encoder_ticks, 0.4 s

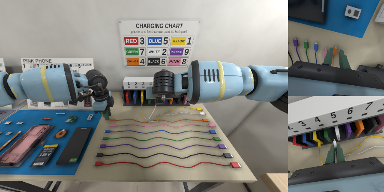R joints 135 22 -104 101 -118 73 -94, 618 -66 107, 64 -1 -77, 0 -100 1, 7. L joints 134 34 -110 91 -78 79 -37, 555 189 38, -2 0 -100, 100 -1 -2, 21. Torso joints 362. Base. Head 0 37. Camera 216 0 427, 80 0 -61, 0 -100 0
3585,2301,864,3194,701,2883,976,7,3575,2439,799,3088,1163,2943,1632,21,362,0,0,2048,2048,2472

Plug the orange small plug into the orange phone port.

3566,2308,849,3194,675,2866,982,0,3580,2436,771,3095,1161,2912,1641,21,359,0,0,2048,2048,2472
